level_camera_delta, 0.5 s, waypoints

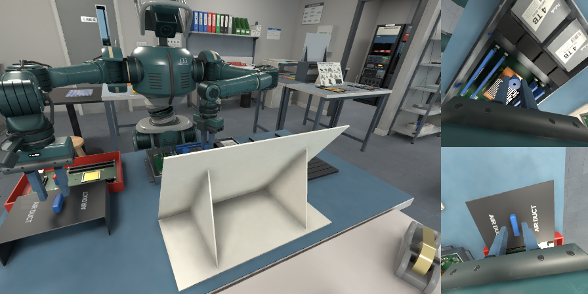R -356 315 373, 0 100 0, -90 0 -43, 30. L -33 358 728, 0 100 0, 80 0 -60, 23. Base. Camera 419, 2 44 90, 100 -5 0

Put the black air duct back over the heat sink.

R500500500500501501500 L500499501499500500510 B500500500
